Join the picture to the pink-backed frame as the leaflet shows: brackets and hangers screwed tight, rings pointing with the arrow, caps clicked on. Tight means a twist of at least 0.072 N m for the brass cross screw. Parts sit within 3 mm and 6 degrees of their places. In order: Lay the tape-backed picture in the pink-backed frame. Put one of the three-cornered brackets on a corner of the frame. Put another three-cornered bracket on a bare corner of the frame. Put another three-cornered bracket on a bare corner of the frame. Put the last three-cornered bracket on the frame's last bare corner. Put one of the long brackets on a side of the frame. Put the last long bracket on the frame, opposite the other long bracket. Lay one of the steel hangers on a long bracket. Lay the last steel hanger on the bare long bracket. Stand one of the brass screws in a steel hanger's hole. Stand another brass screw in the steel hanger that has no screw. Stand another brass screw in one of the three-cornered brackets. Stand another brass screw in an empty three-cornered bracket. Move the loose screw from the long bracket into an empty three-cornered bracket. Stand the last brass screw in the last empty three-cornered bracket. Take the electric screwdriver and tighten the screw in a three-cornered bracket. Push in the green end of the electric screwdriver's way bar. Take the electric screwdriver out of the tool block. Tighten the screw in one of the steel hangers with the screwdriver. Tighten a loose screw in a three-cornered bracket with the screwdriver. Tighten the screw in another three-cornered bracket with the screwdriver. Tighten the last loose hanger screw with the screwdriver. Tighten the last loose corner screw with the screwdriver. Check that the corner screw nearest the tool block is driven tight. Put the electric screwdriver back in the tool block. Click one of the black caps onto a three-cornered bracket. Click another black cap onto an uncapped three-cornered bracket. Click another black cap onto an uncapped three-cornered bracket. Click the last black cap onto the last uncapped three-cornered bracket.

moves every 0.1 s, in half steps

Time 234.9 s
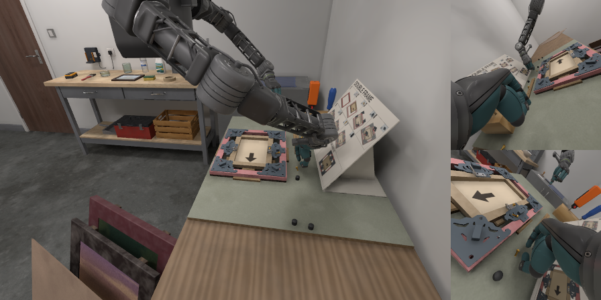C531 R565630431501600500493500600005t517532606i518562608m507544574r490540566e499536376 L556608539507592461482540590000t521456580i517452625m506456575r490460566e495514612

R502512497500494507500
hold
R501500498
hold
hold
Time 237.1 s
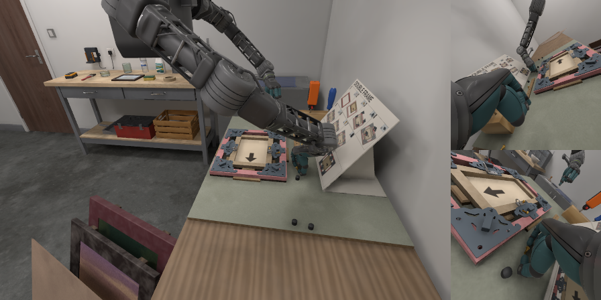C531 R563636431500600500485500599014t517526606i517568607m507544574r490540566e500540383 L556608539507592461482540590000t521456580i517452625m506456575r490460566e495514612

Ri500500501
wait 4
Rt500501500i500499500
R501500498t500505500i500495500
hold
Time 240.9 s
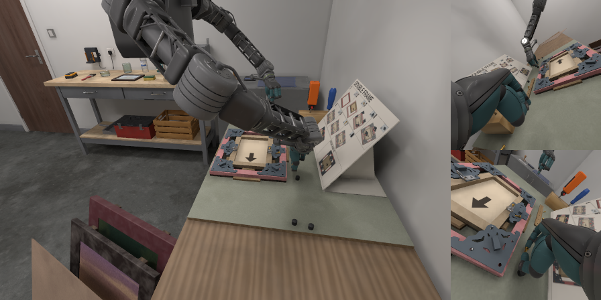C531 R556628425500600499525501597005t518532607i518560608m507544565r490542557e489533363 L556609539507592461482540590000t521456580i517452625m506456575r490460566e495514612

R481496482503538499500e470480463
R479496481500538500500e475478466
R482496480500540500500
R482496480500540500500
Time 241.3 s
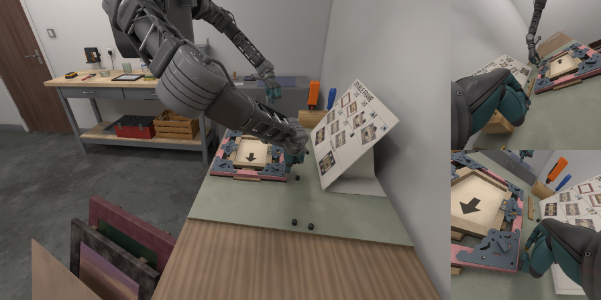C531 R552628421500600500551500586005t518532607i518560608m507544565r490542557e484528356 L556609539507592461482540590000t521456580i517452625m506456575r490460566e495514612

R479498481500538500500
R480498484500538500500
R478500483500540500500
R478500483500540500500t499503498
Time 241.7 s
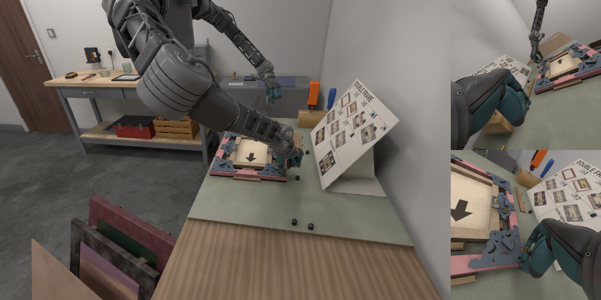C531 R548627417500600500573501569005t518532607i518560608m507544565r490542557e477527351 L556608539507592461482540590000t521456580i517452625m506456575r490460566e495514612

R480500479500540500500
R482498480500540500500
R482498480500538500500
R480500479500538500500
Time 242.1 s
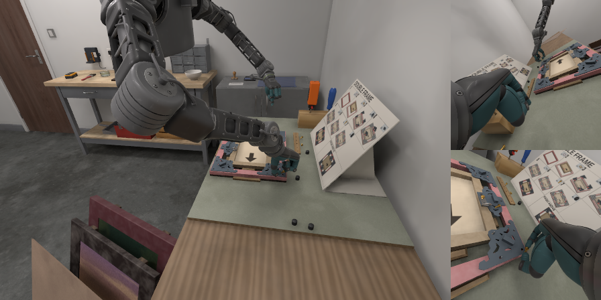C531 R544627413499600500589501546005t517532607i518560608m507544565r490542557e465533349 L556608539507592461482540590000t521456580i517452625m506456575r490460566e495514612

R480500479500540500500
R480500479498540499500
R482500480498540499500
R481502482500538500500
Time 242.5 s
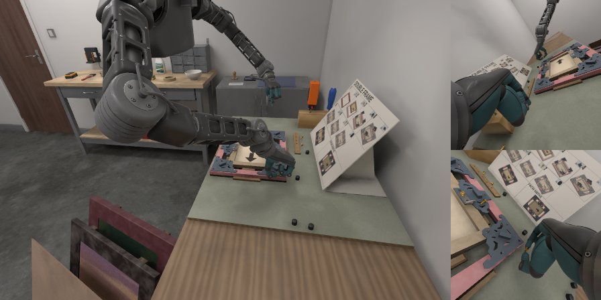C531 R540627409499600500598501519005t517532607i518560608m507544565r490542557e456537350 L556608539507592461482540590000t521456580i517452625m506456575r490460566e495514612

R481502482500538500500
R479502481500538500500
R480502484500540500500
R481502482500540500500
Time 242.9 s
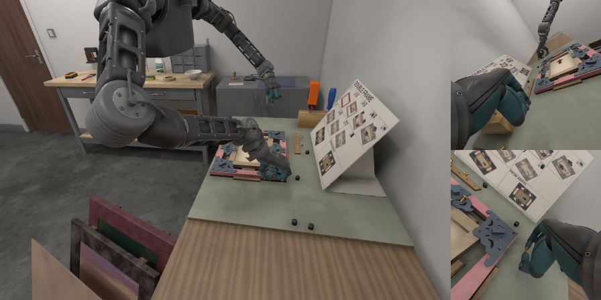C531 R535627405499600500600501491005t517532607i518560608m507544565r490542557e450540351 L556609539507592461482540590000t521456580i517452625m506456575r490460566e495514612

R481502482498538499500e486510507
R479504481498538499500e488508507
R479504481500538500500
R481504482500538500500
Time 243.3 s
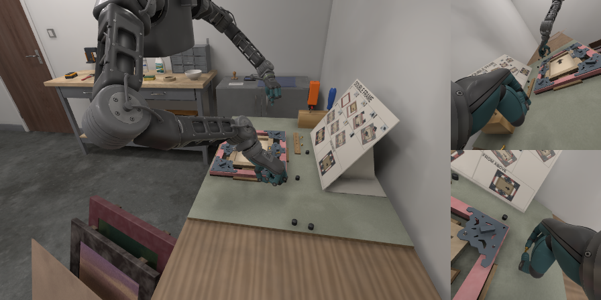C531 R531628401499600500593501464005t517532607i518560608m507544565r490542557e447542352 L556608539507592461482540590000t521456580i517452625m506456575r490460566e495514612

R481504482500538500500
R481506482500540500500
R481508482500538500500
R481510482499536502500
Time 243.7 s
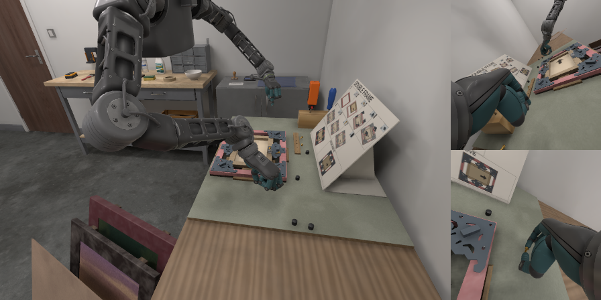C531 R527629397500600500580500440005t517532607i518560608m507544565r490542557e444546355 L556609539507592461482540590000t521456580i517452625m506456575r490460566e495514612

R481514482499532502500
R486516485500524500500
R490518490500516500500
R496510495
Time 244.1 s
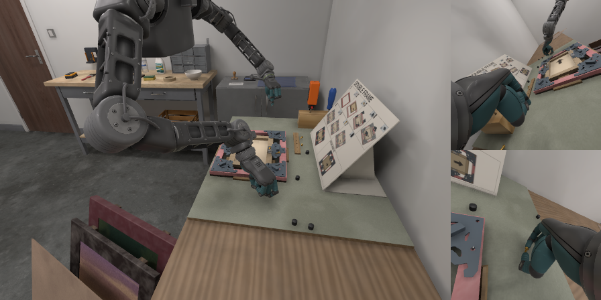C531 R524632395499600500569501428005t517532607i518560608m507544565r490542557e443548357 L556609539507592461482540590000t521456580i517452625m506456575r490460566e495514612

R498504499
hold
hold
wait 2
R500502500
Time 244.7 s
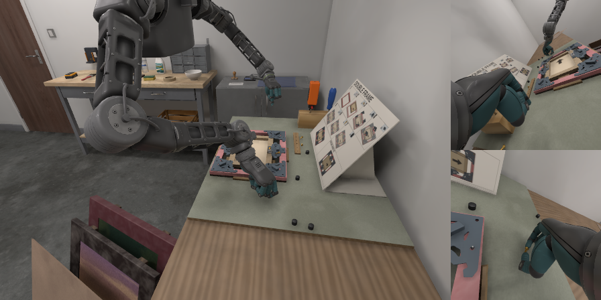C531 R524633395499600500569501428005t517532607i518560608m507544565r490542557e443549357 L556608539507592461482540590000t521456580i517452625m506456575r490460566e495514612

R500504500
R502508501
R500510500
R500510500
